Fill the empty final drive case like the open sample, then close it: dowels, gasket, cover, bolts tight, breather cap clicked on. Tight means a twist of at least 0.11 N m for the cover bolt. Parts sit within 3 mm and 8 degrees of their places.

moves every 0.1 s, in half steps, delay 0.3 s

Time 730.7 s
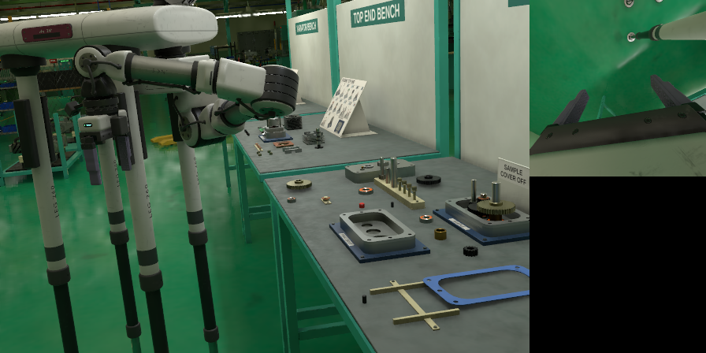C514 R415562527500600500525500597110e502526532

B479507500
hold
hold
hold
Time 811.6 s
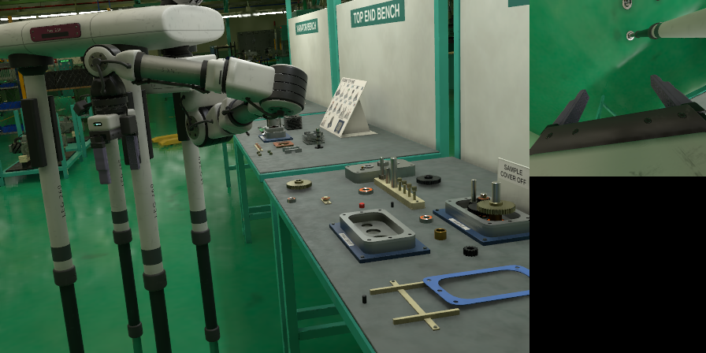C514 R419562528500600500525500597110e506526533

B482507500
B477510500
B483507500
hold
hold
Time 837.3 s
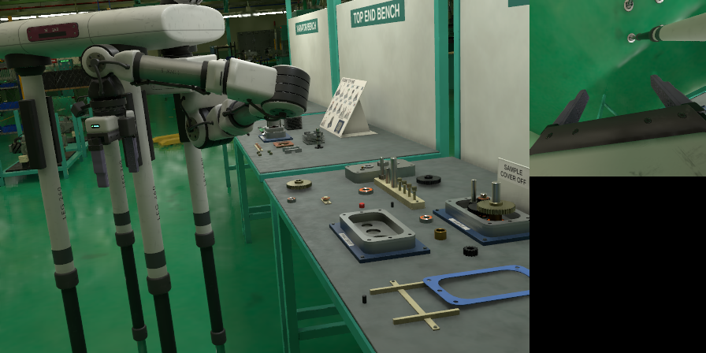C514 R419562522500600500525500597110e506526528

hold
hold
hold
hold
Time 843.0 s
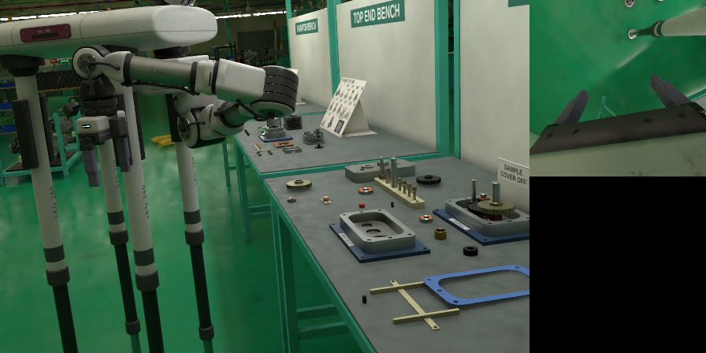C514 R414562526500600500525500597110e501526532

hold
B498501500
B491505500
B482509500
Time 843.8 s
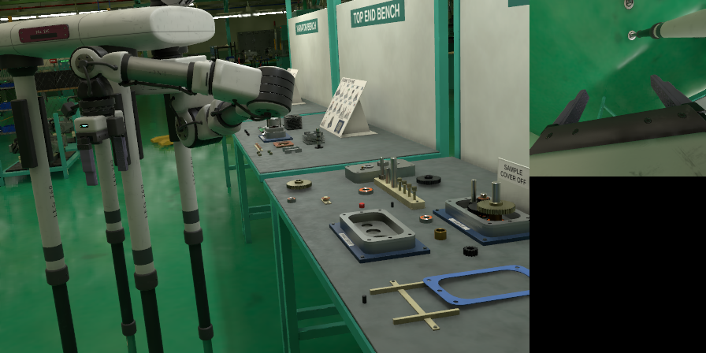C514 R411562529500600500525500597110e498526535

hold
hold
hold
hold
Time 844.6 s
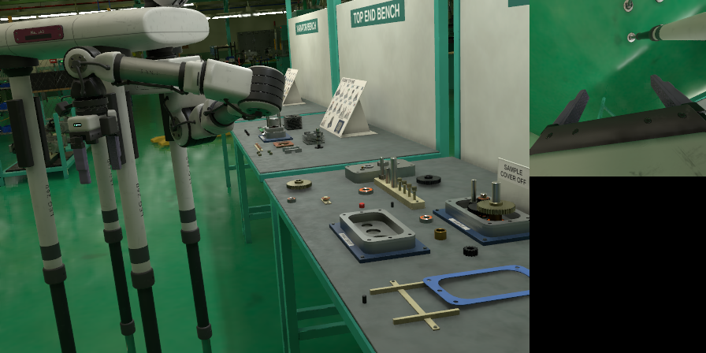C514 R408562532500600500525500597110e495526537

B481505500
B478505500
B486503500
hold
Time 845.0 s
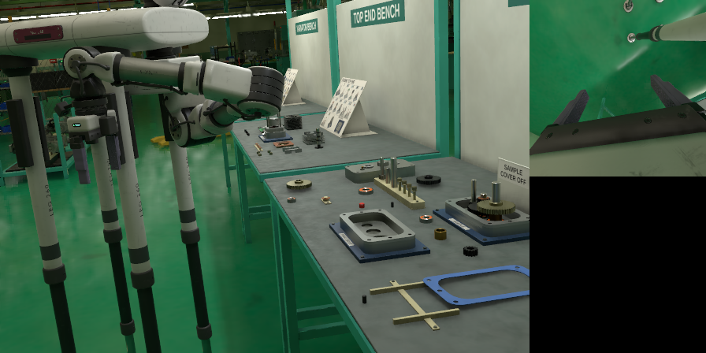C514 R406562533500600500525500597110e491526539

hold
hold
hold
hold
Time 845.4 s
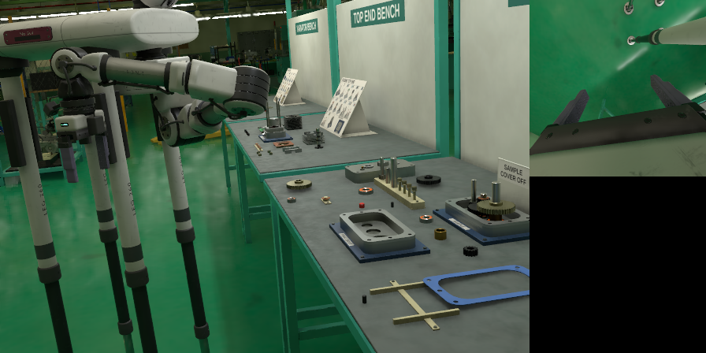C514 R400562535501600500525500597110e488526541

hold
hold
hold
B499502500
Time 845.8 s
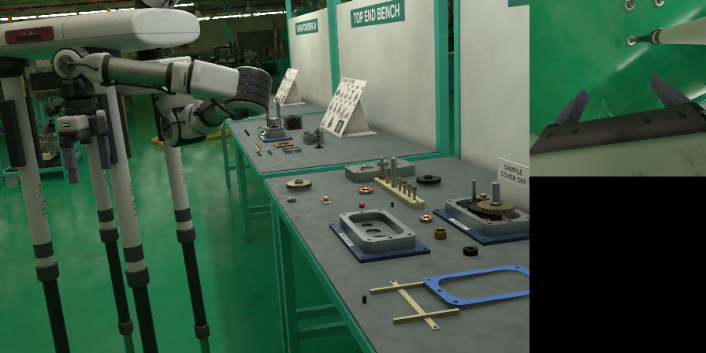C514 R401562535500600500525500597110e488526541

B496508500
B493515500
B491519500
B493516500
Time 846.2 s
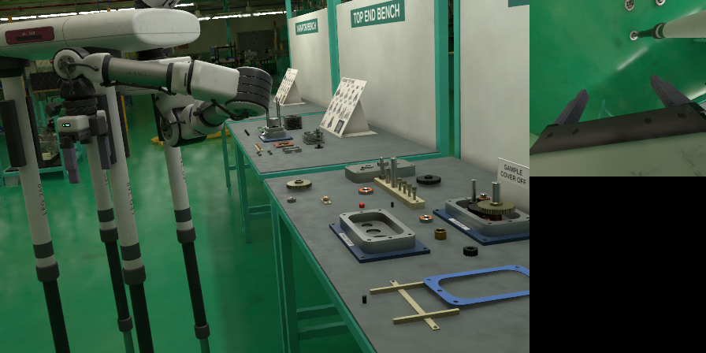C514 R401562536500600500525500597110e488526542

hold
hold
hold
hold
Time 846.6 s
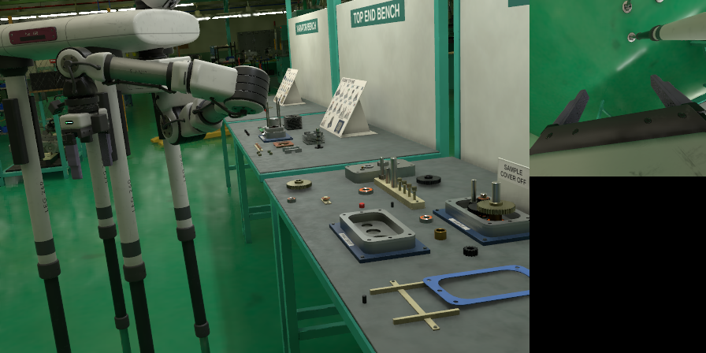C514 R399562544500600500525500597110e487526548

hold
hold
hold
B502499500
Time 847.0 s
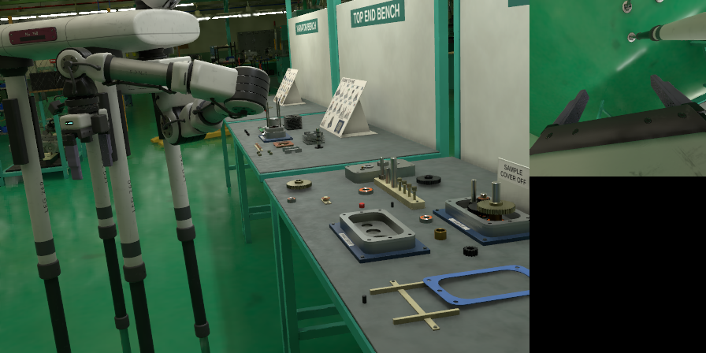C514 R400562543500600500525500597110e487526548

B509495500
B518491500
B522489500
B515493500
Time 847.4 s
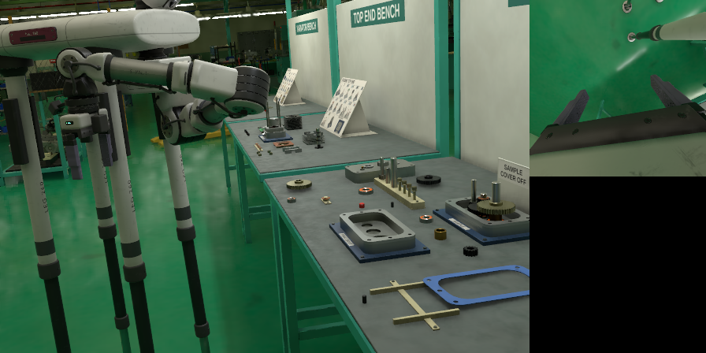C514 R400562543500600500525500597110e487526548

hold
hold
hold
hold
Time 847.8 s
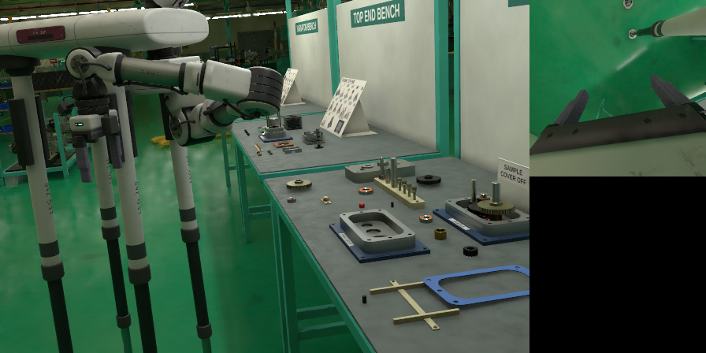C514 R407562537500600500525500597110e493526543

hold
hold
hold
hold
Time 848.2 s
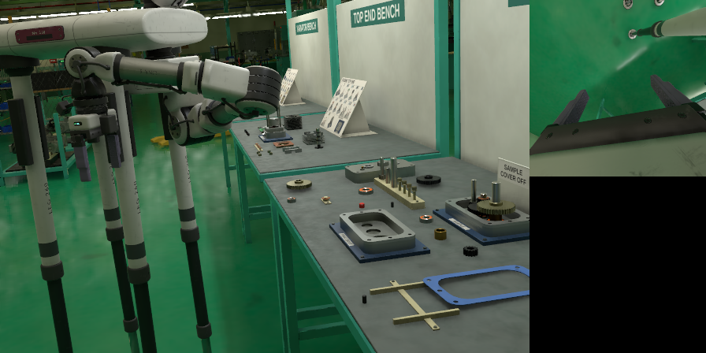C514 R406562537500600500525500597110e493526543

B502499500
B510496500
B519492500
B523490500
B516493500
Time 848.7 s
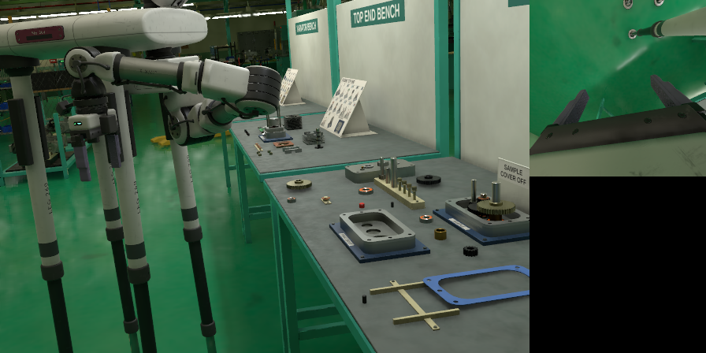C514 R406562537500600500525500597110e493526543

hold
hold
hold
hold
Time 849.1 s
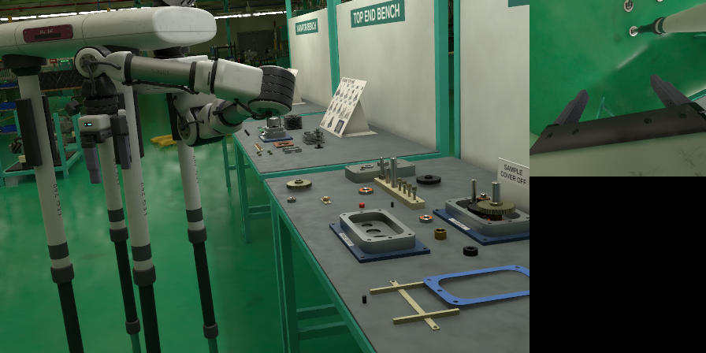C514 R414562531500600500525500597110e500526537

hold
hold
hold
hold
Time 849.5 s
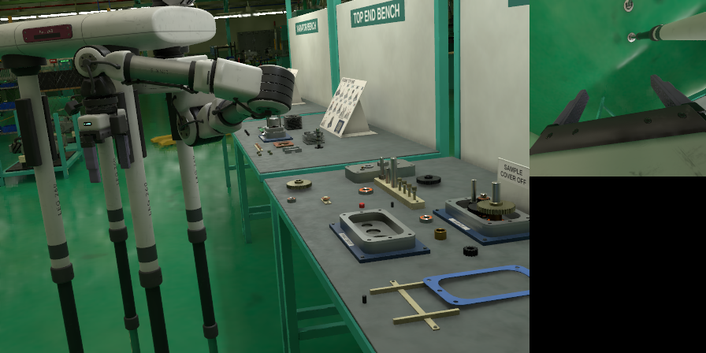C514 R413562532500600500525500597110e500526538

B499501500
B492505500
B482509500
B478511500
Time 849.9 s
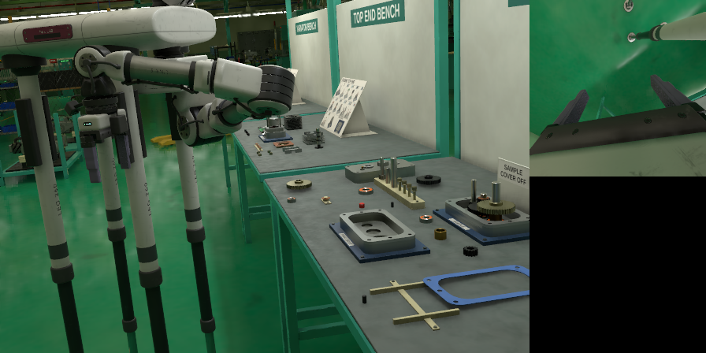C514 R413562532500600500525500597110e500526538

B484508500
hold
hold
hold
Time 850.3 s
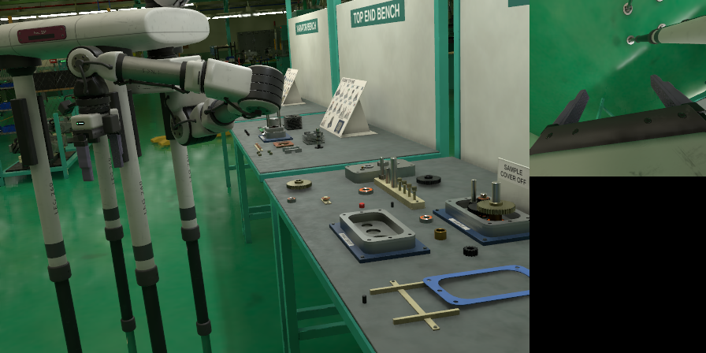C514 R406562538501600500525500597110e495526542

hold
hold
hold
hold
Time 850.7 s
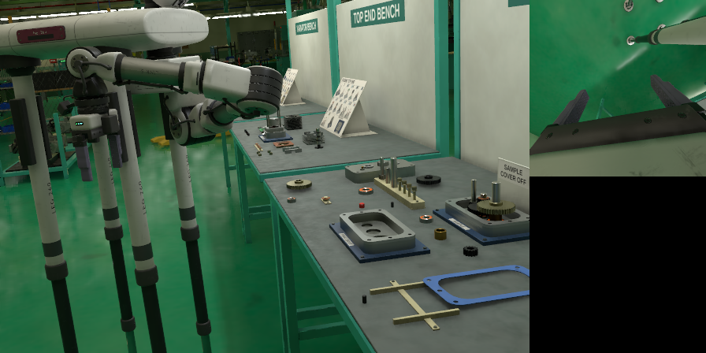C514 R406562538500600500525500597110e494526543

B496502500
B487507500
B479511500
B481510500
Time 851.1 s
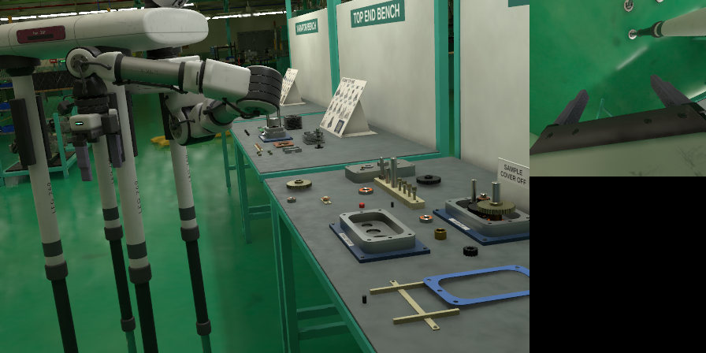C514 R406562538500600500525500597110e494526543

hold
hold
hold
hold
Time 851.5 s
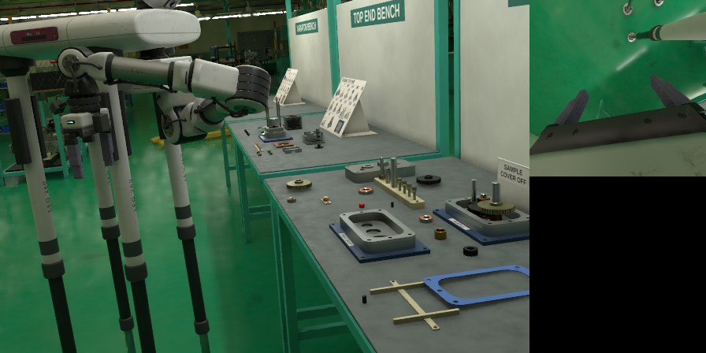C514 R400562544501600500525500597110e487526549

hold
hold
hold
hold
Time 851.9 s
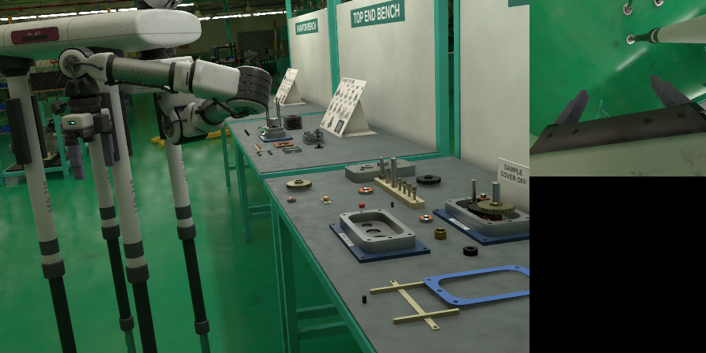C514 R400562543500600500525500597110e488526549

hold
B504496500
B511488500
B518480500
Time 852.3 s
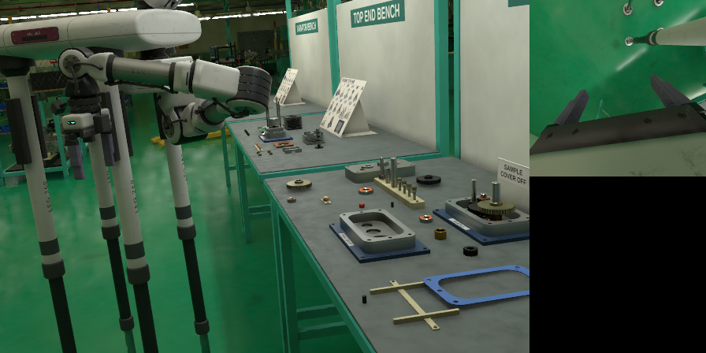C514 R401562543500600500525500597110e488526549

B521477500
B518480500
B510490500
hold
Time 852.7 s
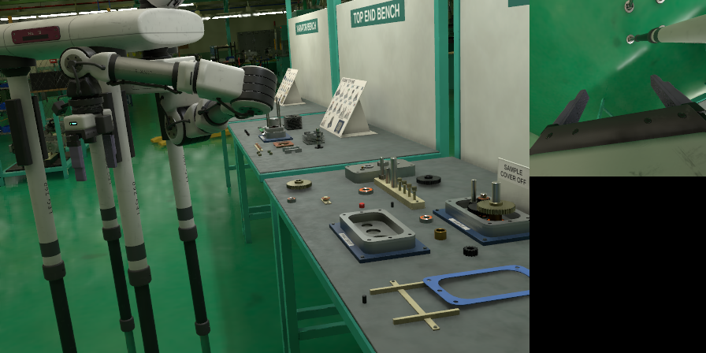C514 R405562534500600500525500597110e492526540

hold
hold
hold
hold
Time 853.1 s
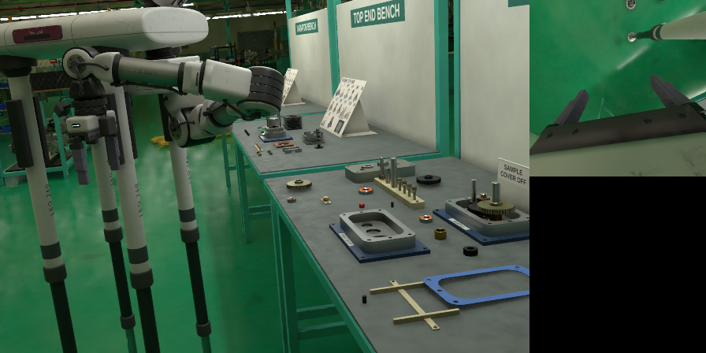C514 R407562532500600500525500597110e494526537

hold
hold
hold
B502499500
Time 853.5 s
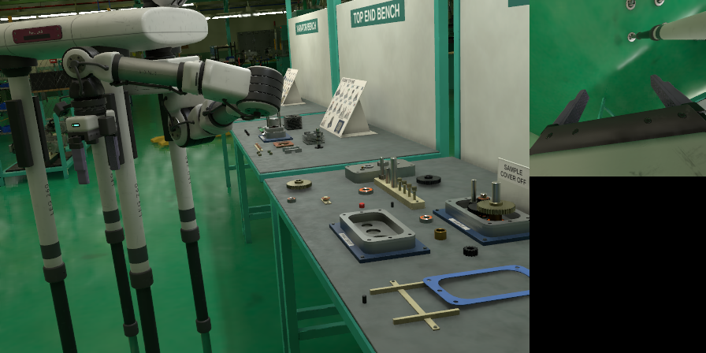C514 R407562532500600500525500597110e494526537

B511497500
B521494500
B524493500
B515495500
hold
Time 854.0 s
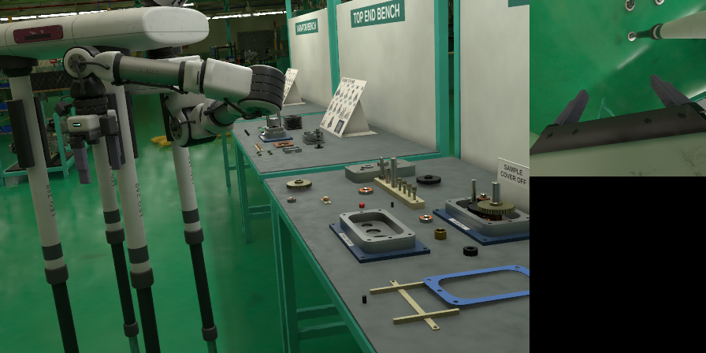C514 R410562529501600500525500597110e498526535

hold
hold
hold
hold
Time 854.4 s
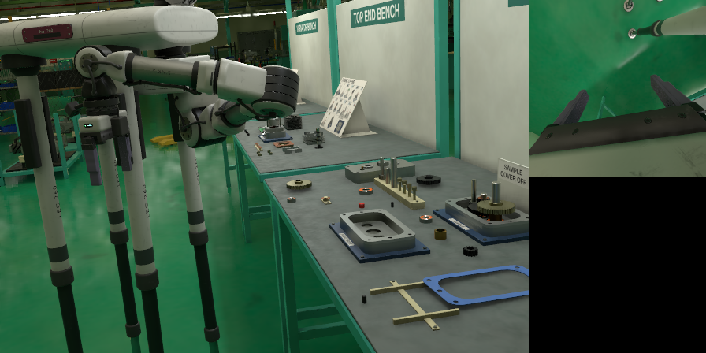C514 R414562527500600500525500597110e502526532

hold
hold
hold
B498501500
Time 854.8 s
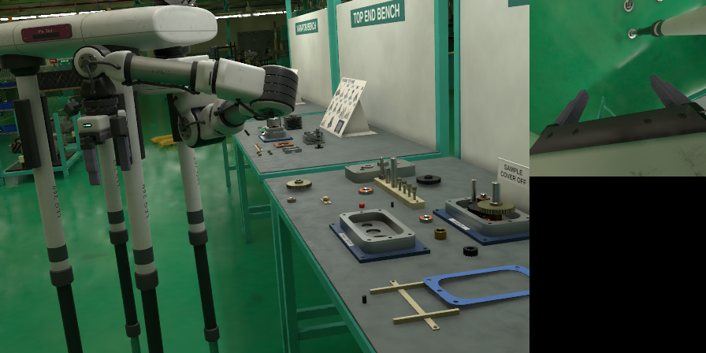C514 R414562527500600500525500597110e501526533

B489504500
B480507500
B479508500
B488505500
hold
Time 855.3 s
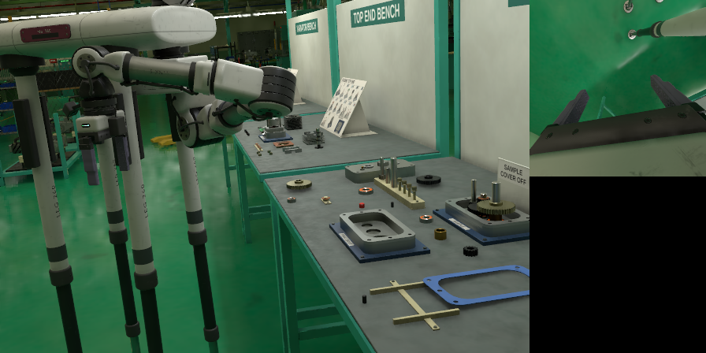C514 R412562529500600500525500597110e500526534

hold
hold
hold
hold
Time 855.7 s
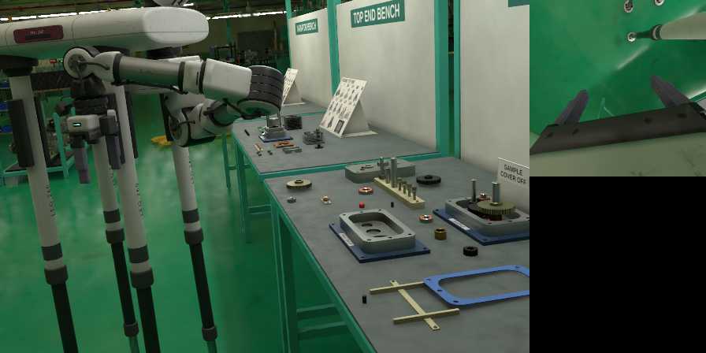C514 R408562532500600500525500597110e495526537

hold
hold
hold
B497501500
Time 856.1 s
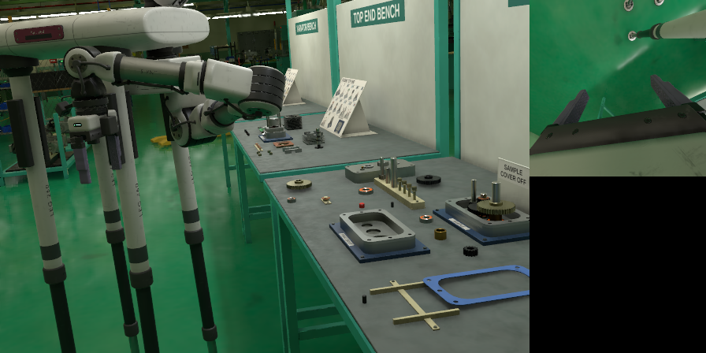C514 R408562532500600500525500597110e495526537

B488504500
B479508500
B477509500
B486505500
hold
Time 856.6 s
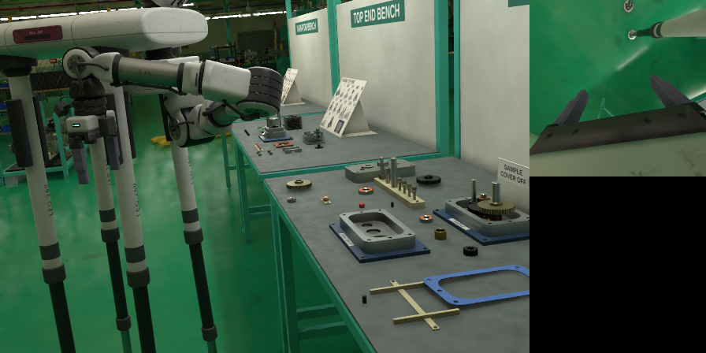C514 R405562533500600500525500597110e493526538

hold
hold
hold
hold
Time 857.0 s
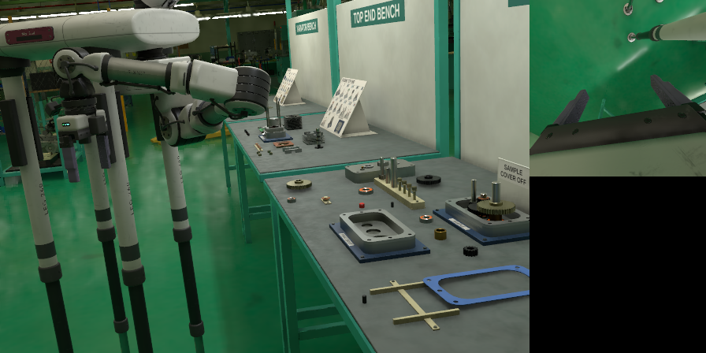C514 R401562536500600500525500597110e488526542

hold
hold
hold
B501502500
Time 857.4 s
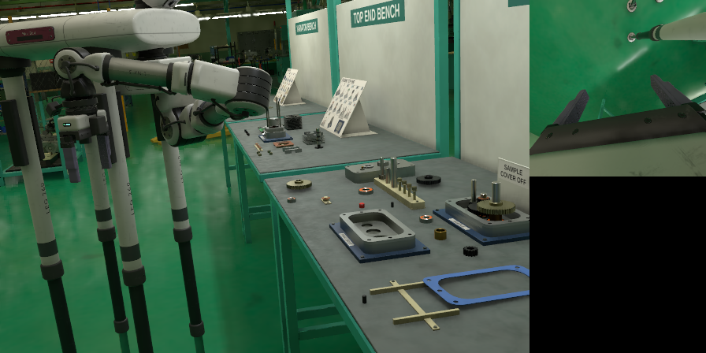C514 R401562536500600500525500597110e488526542

B503508500
B506516500
B507520500
B506517500
